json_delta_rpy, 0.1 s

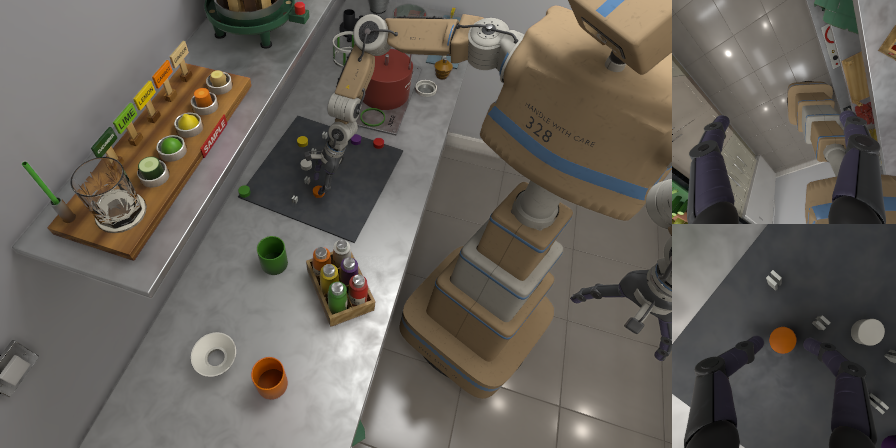R 345 -568 56, 29 -19 -94, -54 -84 0, 47, tips 0 -32 146, 0 31 147. L 455 279 488, 0 0 -100, 0 -100 0, 126, tips 0 75 146, 0 -74 147. Base. Camera 1007 155 1260, -40 -39 -83, -69 73 -1

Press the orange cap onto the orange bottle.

{"right": {"position": {"x": 0.8, "y": 0.7, "z": 0.0}}}
